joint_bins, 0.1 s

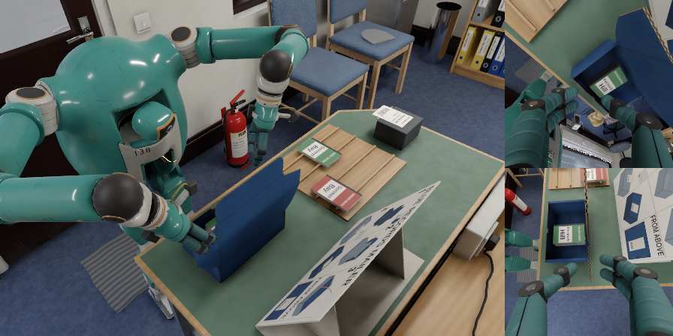R joints 96 59 -66 72 120 -83 36, 555 -151 238, -1 50 -87, 100 0 -1, 32, tips 0 -25 146, 12 24 147, -12 24 147. L joints 90 60 -56 100 -73 92 22, 448 121 212, -5 -26 -96, 76 -64 14, 33, tips 0 27 145, 12 -23 147, -12 -23 147. Torso joints 478. Base. Camera 971 -379 847, -53 49 -69, 70 71 -4

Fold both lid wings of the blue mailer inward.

128 128 128 128 128 128 128 66 128 128 128 128 128 128 128 128 128 127 130 129 122 131 127 135 65 128 128 128 128 128 128 128 128 128 128 128 128 128
